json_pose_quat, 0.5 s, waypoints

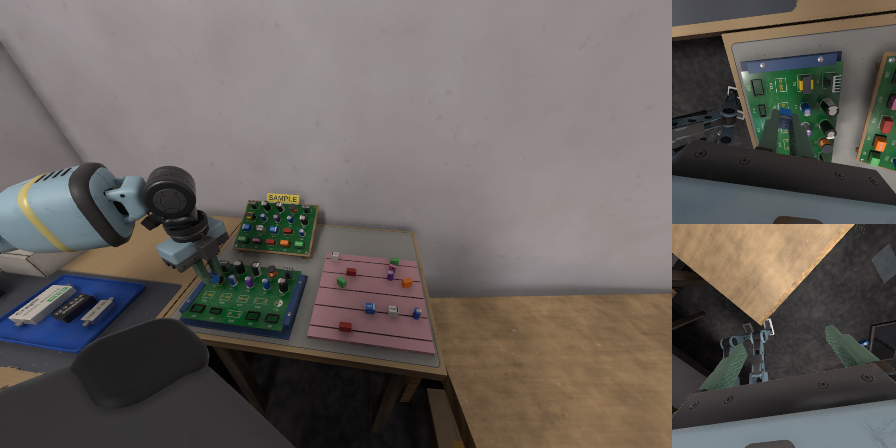R 341 -363 218, 0 0 -100, 0 -100 0, 110. L 334 459 86, 0 1 -100, 100 9 0, 15. Base. Head 32 36. Camera 196 46 471, 68 43 -59, 53 -85 0
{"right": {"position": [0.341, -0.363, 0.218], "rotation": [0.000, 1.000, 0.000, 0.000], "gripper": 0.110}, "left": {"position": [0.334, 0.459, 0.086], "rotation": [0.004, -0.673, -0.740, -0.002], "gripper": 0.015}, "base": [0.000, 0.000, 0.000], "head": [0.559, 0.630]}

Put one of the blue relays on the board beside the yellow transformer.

{"left": {"position": [0.318, 0.490, 0.056], "rotation": [0.006, -0.546, -0.837, -0.005], "gripper": 0.007}, "head": [0.557, 0.630]}
